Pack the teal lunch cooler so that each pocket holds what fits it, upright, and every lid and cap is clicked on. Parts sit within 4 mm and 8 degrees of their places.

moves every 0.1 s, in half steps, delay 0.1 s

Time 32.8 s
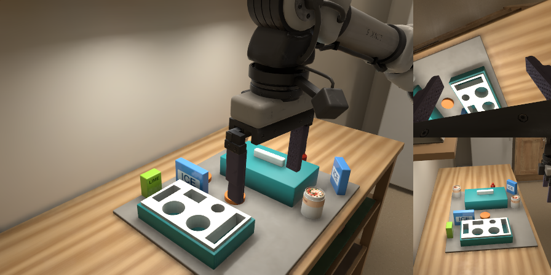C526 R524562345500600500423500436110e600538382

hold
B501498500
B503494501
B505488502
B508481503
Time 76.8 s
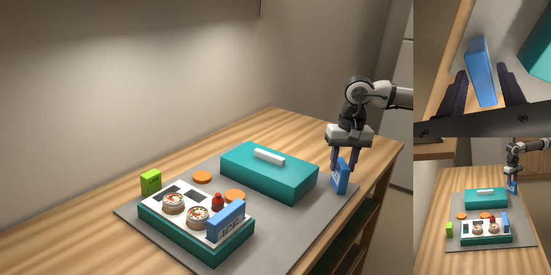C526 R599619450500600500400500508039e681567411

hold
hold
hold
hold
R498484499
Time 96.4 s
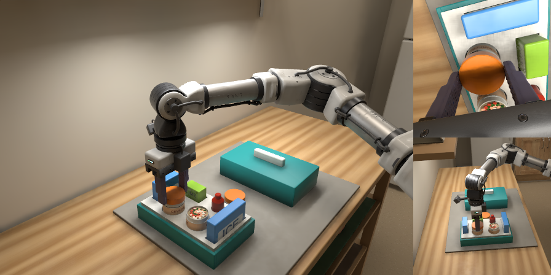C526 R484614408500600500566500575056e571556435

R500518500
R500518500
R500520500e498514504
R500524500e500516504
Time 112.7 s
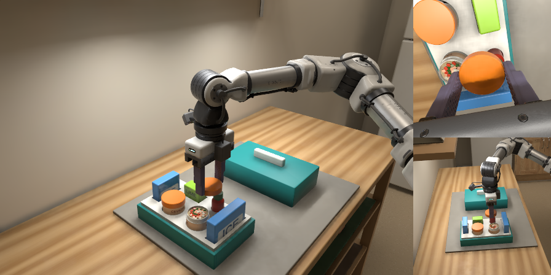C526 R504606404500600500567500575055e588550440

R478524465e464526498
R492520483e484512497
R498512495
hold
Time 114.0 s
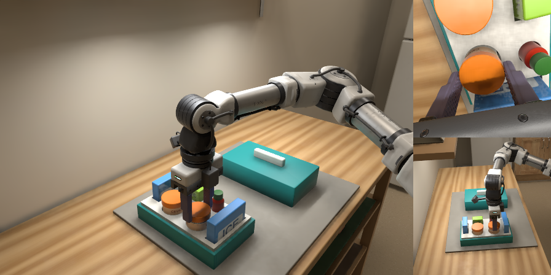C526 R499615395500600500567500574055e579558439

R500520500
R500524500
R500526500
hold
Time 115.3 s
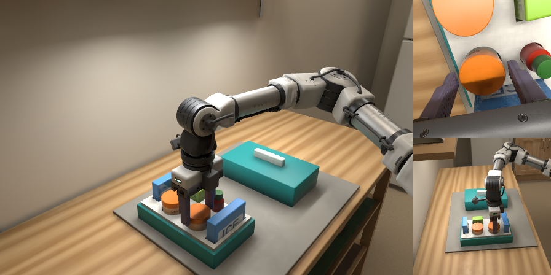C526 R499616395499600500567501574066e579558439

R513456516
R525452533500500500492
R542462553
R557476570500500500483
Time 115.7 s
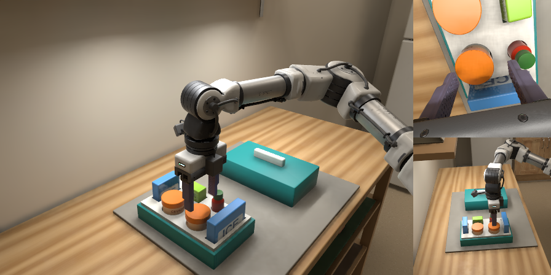C526 R501608399499600500567500574066e583554440

R564490580
R564498580499500497490e582516518
R564500580e579520514
R564502580500500500493
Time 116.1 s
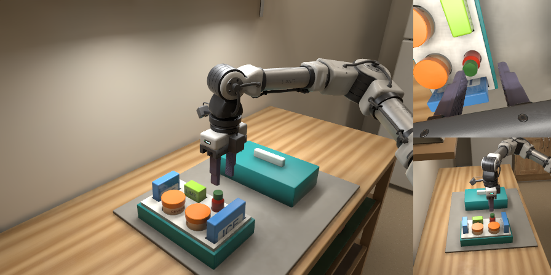C526 R514604415499600500567501574039e601555444

R564500580
R564500580
R564500580
R564502580501500498500
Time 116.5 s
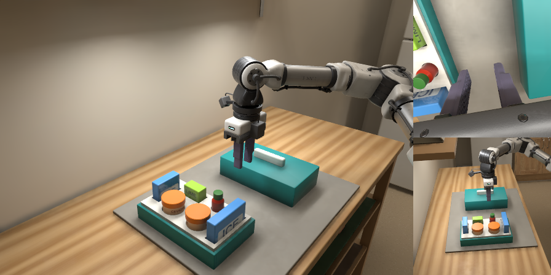C526 R528604433499600500567501574032e618558445

R564502580
R562502579
R557506570
R547510557
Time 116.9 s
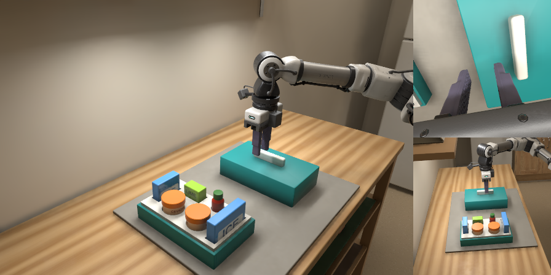C526 R542605451500600500567500574032e632561443

R531512539
R516512522
R505508509
hold
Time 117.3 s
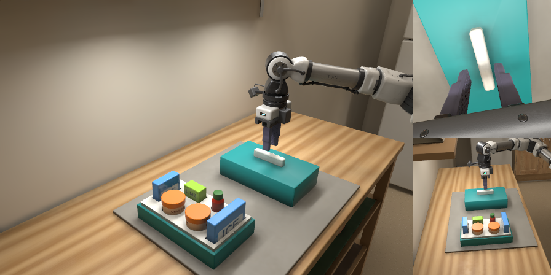C526 R549607460500600500567500574032e638563442

hold
R500512500
R498526499e500520504
R498538499
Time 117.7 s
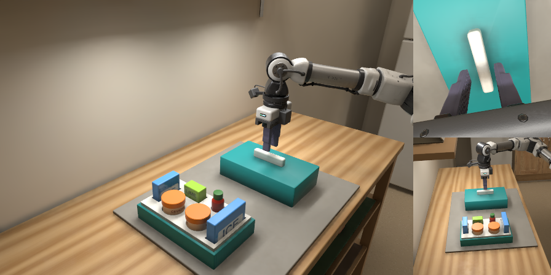C526 R549608460500600500567500574032e638564442

R501542498
R501534498
R500522500
hold
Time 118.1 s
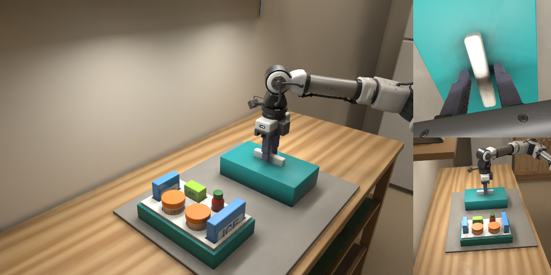C526 R549616460500600500567500574032e638568443

R500502500
R500500500500500500468
hold
hold
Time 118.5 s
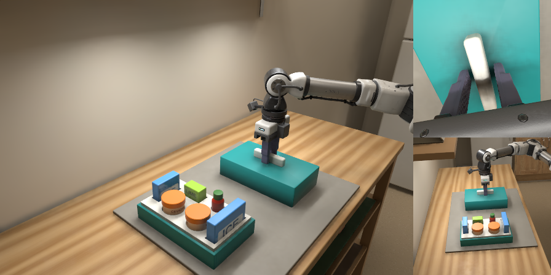C526 R549618460500600500567500574032e638569443

hold
hold
hold
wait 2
R500488500
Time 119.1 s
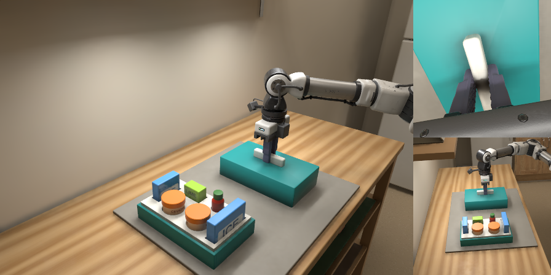C526 R549618460500600500567500574017e638569443

R499474497
R492452492
R484434487
R471424472
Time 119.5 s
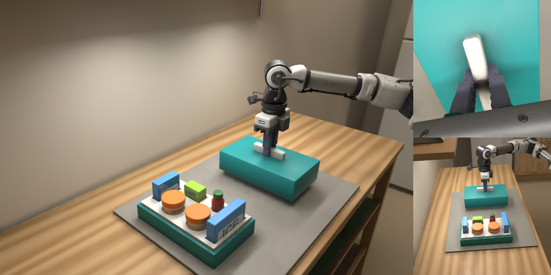C526 R548610459500600500567500574017e637566443

R455424457
R443434445
R434446437
R429460432
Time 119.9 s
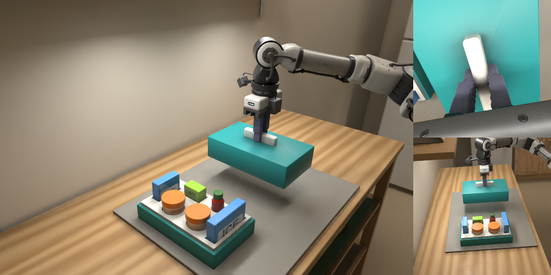C526 R538595449500600500567500574017e629557443

R427468432
R426476429
R425482426
R423488426
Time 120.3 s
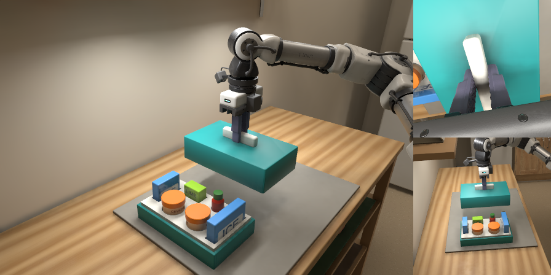C526 R522589433500600500567500574017e613550442

R422492427
R427496432
R433498434e422496484
R442498442
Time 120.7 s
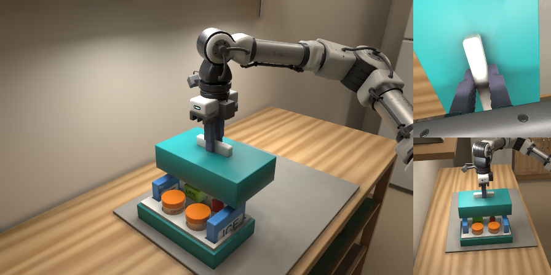C526 R506587417500600500567500574017e595546440

R454502456
R469508471
R480514481
R491530490
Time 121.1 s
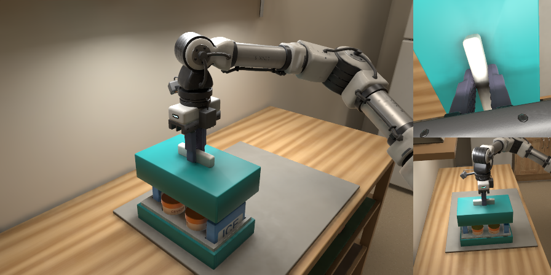C526 R497589409500600500567500574017e583546436

R499544497
R502550501
R502548501
R500536500
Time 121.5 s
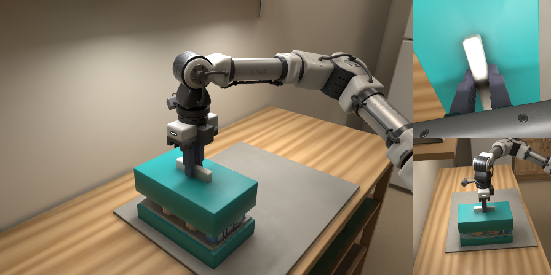C526 R496598408500600500567500574017e582549438

R500522500
R501510498
hold
R500498500
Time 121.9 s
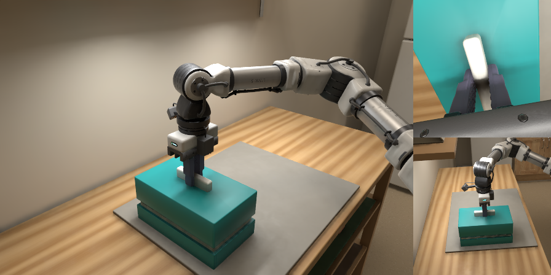C526 R496603408500600500567500574017e582552439

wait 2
R500504500500498500500
R500510500501498498500
R500514500
R500514500
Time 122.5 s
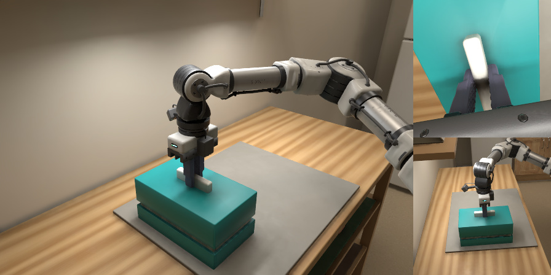C526 R496604408501600500566500575017e581553439

R502514501
R502516501
R500518500
R500524500
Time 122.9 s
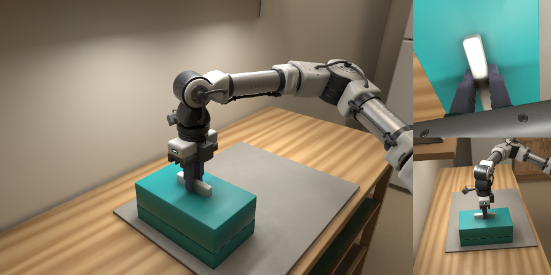C526 R496607408500600500566500575017e582554439

R500528500
R500532500
hold
hold
R500516500
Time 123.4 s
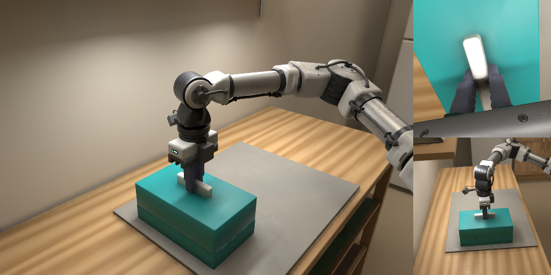C526 R496607408500600500566500575017e581554439

R500504500500500500519
R500502500
hold
hold
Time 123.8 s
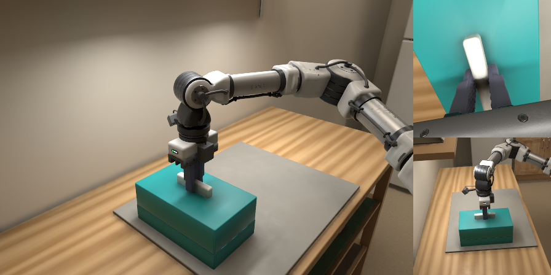C526 R496607408500600500566500575017e582554439

hold
hold
R500496500500500500506
R500484500
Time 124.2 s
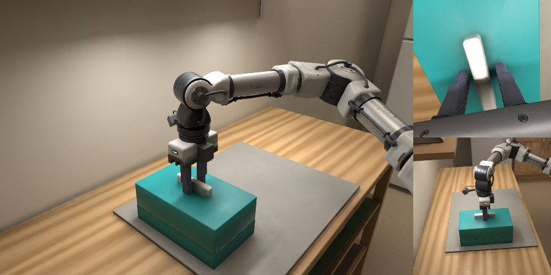C526 R496607408500600500566500575042e582554439

R500468500500500500516
R503446499
R508430497500500500513
R529436489
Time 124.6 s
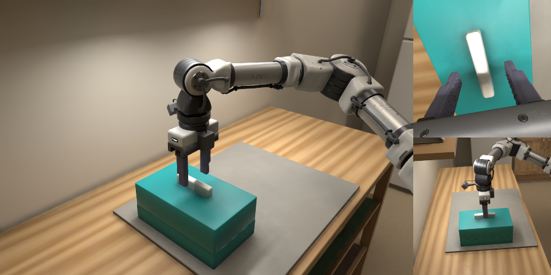C526 R497598407500600500566500575065e582551438

R549450478500500500508
R559460473
R559468475e542486503
R543478481e532494503
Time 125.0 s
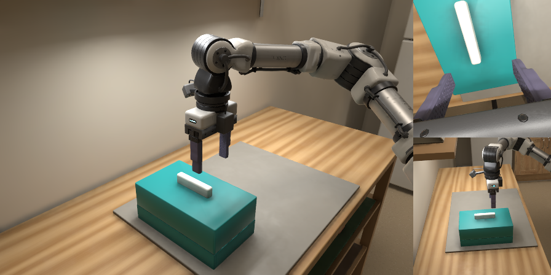C526 R507587403499600500566500575077e589544437

R526486490
R511494494
R503500497500500500503
hold
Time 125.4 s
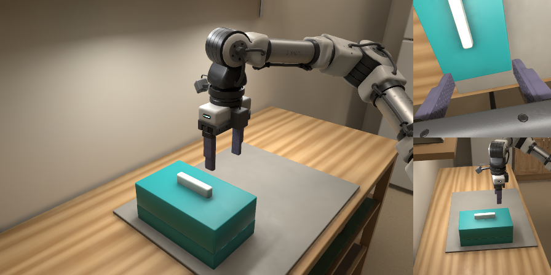C526 R512585401500600500566500575077e594543438

hold
hold
R500500500
hold
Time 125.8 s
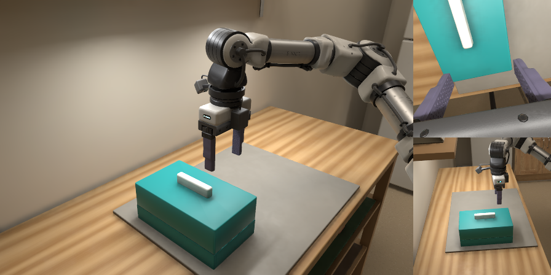C526 R512585401499600500566500575080e594543438

hold
hold
hold
hold
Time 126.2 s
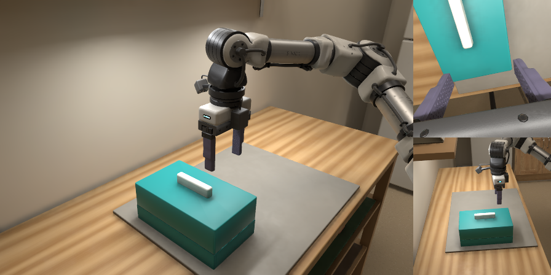C526 R512585401499600500566500575080e594543438

hold
hold
hold
hold
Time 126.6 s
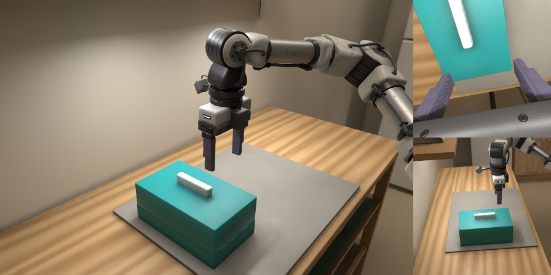C526 R512585401499600500566500575080e594543438

done
